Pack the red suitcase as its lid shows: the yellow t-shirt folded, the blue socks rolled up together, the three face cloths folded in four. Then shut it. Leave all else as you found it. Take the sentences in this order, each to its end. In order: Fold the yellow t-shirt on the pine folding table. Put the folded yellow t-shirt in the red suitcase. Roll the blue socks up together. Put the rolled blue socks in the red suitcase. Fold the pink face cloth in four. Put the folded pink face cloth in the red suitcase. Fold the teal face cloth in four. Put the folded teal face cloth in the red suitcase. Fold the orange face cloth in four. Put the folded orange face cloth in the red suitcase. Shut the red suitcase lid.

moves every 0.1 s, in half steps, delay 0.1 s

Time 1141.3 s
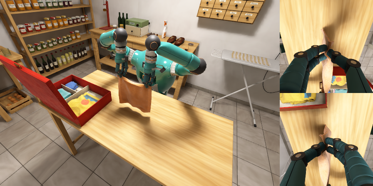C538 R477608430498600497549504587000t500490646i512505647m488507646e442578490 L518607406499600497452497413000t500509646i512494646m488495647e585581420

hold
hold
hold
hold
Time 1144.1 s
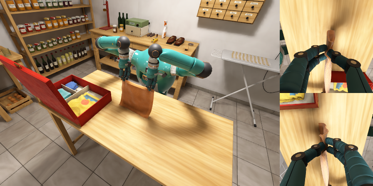C538 R481621439500600500548500588000t500490646i512505647m488507646e435582493 L524619416500600500451500413000t500509646i512494646m488495647e594585418

R514520526 L514520526
R513522524 L513522524
R511524523 L514522522
R512524521 L514524522
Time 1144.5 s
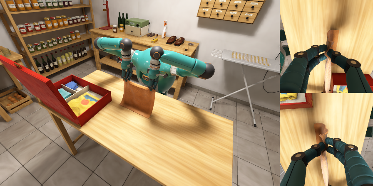C538 R484626445500600500548500588000t500490646i512505647m488507646e431584495 L527624421500600500451500413000t500509646i512494646m488495647e599587418

R512524521 L513524524
R512526521 L511526523
R511526523e492502507 L512526521
R511526523e495500506 L512526521
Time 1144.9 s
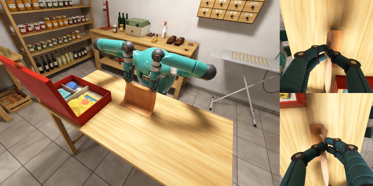C538 R487631449500600500548500588000t500490646i512505647m488507646e430585495 L530629426500600500451500413000t500509646i512494646m488495647e601588418

R512524521 L512524521
R512524521 L512524521
R510526520 L512526521e514500504
R510528520 L512526521
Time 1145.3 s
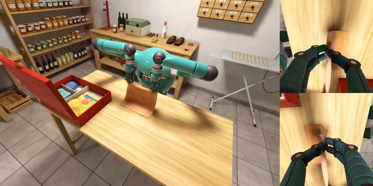C538 R489636454500600500548500588000t500490646i512505647m488507646e429586496 L532635430500600500451500413000t500509646i512494646m488495647e604590418

R512528521 L512526521
R510526520 L513526519
R508520515 L510520516
R506514511 L506514511
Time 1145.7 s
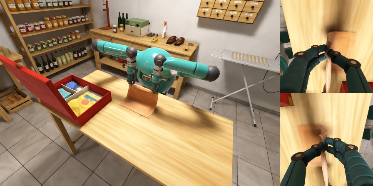C538 R492642458500600500548500588000t500490646i512505647m488507646e427587496 L535640435500600500451500413000t500509646i512494646m488495647e607591419

R504508506 L504508506
L501502503
hold
hold
L500500500
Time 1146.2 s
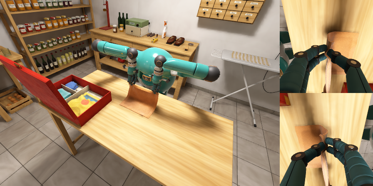C538 R492643459500600500548500588000t500490646i512505647m488507646e427588496 L535642436500600500451500413000t500509646i512494646m488495647e608591419

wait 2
R499506497500502500500 L500506496501500498500
R498512495502502501500 L497512492503498499500
R496516489503502499500 L495518487504498497500
R494518484504500497500 L492520483504500497500
R491520482504500497500 L491520482504500497500
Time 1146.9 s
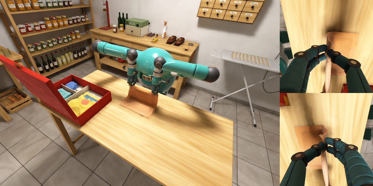C538 R492645458501600501549499587000t500490646i512505647m488507646e427589495 L535644434501600501452502412000t500509646i512494646m488495647e607592418

R489520482503500499500 L489520482503500499500
R488518479503500499500e500508496 L490518480503500499500
R488516479503500499500 L490516480503500499500
R487516481503500499500 L490516480503500499500
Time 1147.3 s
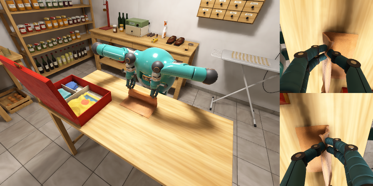C538 R490649454502600504549496587000t500490646i512505647m488507646e427592493 L533648430502600504452505413000t500509646i512494646m488495647e605595416

R487516481 L490518480
R490516480 L490518480
R490516480501500498500 L490516480500500500500
R489518482 L489516482
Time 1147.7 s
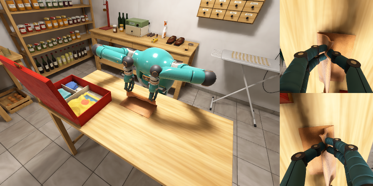C538 R487653450502600505549494587000t500490646i512505647m488507646e427595492 L530652426503600505452506413000t500509646i512494646m488495647e603597415

R489518482500500500500 L489518482
R491518482499500502500 L489520482
R491520482497500501500 L491520482497500501500e490502498
R491520482496500503500 L492520483
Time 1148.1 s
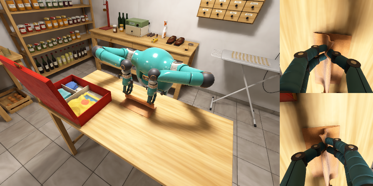C538 R485657446503600506549494587000t500490646i512505647m488507646e426598491 L528655422503600506452506413000t500509646i512494646m488495647e601599414

R490520484496500503500 L492520485496500503500
R492520483495500502500 L492520485496500503500
R492522485495500502500 L492522485495500502500
R491522487494500504500e500500500 L491522487494500504500
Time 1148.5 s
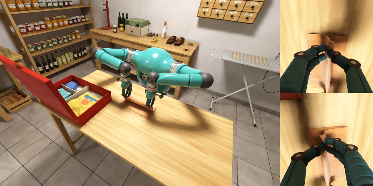C538 R483662442501600502549498587000t500490646i512505647m488507646e426601490 L526660418502600503451503413000t500509646i512494646m488495647e599600413

R492520488494500504500 L492520488491500505500
R495514491492500503500 L497516492493500506500
R496512494494500504500 L498512495494500504500
R497506496
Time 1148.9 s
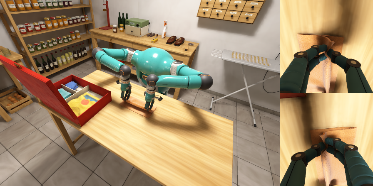C538 R482665440499600498549502587000t500490646i512505647m488507646e426601490 L524664416499600498451498413000t500509646i512494646m488495647e600601412

L498502499
R500500500
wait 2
Rt500524486i500483490m500482491 Lt500475486i500517491m500518490
R500500500497500501500t500509494i500498496m500497497 L501498498497500501500t500492494i500503497m500503496
R501500498495500502500t500490499i500515500m500513500 L499498497496500503500t500511499i500486500m500485500
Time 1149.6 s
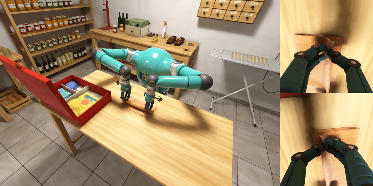C538 R481666439498600497549504587000t500490646i512505646m488507646e426601490 L524665415498600497451496413000t500509646i512494646m488495647e600602412

R499500497495500502500t500483500i500520500m500519500 L499498497496500503500t500518500i500480500m500480500
R499500497496500503500t500481501i500520501m500519501 L499500497496500503500t500520501i500479501m500479501
R497500496496500503500t500490501i500511501m500510501 L499500497495500502500t500511501i500489501m500489501
R497500496495500502500t500497500i500504500 L499500497495500502500t500503500i500497500m500496500
